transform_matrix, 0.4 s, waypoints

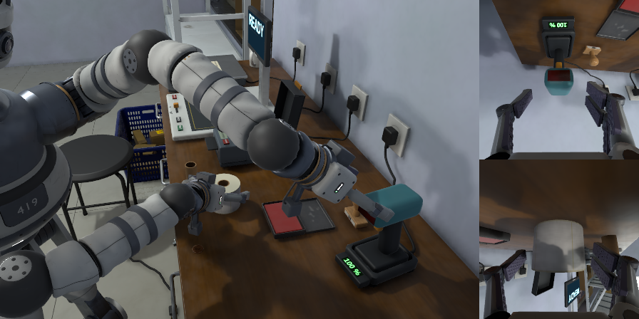R 321 332 44, -16 85 -50, -98 -18 0, 108. L 652 281 202, 45 65 -62, -82 57 1, 92. Camera 742 -250 601, -45 70 -55, 84 54 -1
right matrix: 0.086 -0.984 -0.155 0.321 -0.494 -0.178 0.851 0.332 -0.865 0.004 -0.501 0.044; gripper: 0.108
left matrix: -0.359 -0.820 0.446 0.652 -0.506 0.572 0.645 0.281 -0.784 0.006 -0.620 0.202; gripper: 0.092

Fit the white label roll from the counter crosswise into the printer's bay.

right matrix: 0.086 -0.985 -0.148 0.321 -0.494 -0.171 0.853 0.332 -0.865 0.000 -0.501 0.044; gripper: 0.070
left matrix: -0.346 -0.827 0.443 0.652 -0.507 0.561 0.654 0.281 -0.790 0.002 -0.613 0.202
